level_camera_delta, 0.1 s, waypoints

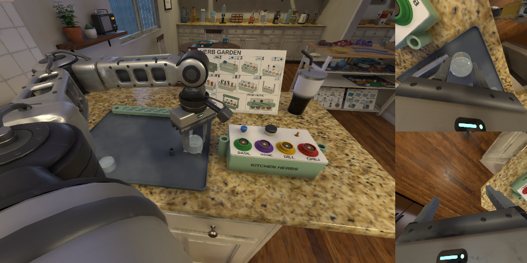R 466 97 -79, 0 100 0, -69 0 72, 110. L -10 313 323, -1 100 0, -78 -1 -62, 46. Base. Head 46 40. Camera 438, 0 64 77, 100 0 0

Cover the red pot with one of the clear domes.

R500500500500500500500 L621478502499500499490 E499499
